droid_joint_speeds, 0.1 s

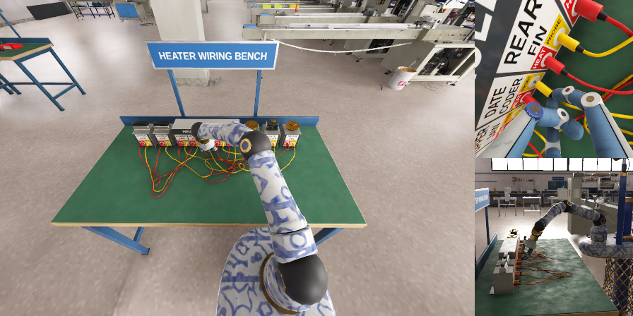R joints -14 63 38 62 -65 51 -115, 687 314 42, 46 -2 -89, -89 -1 -46, 13, tips 0 28 102, 8 1 143, -8 2 143. Torso joints 540. Base. Head 0 49. Camera 18 151 711, 66 0 -75, 0 -100 0

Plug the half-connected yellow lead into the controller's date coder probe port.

[-0.04, 0.13, 0.03, -0.29, 0.05, 0.08, -0.19, 1.00, 0.000, 0.000, 0.000, 0.000, 0.000, 0.000, 0.000, 0.000, 0.000, 0.000, 0.000, 0.000, 0.00, 0.00, 0.00]
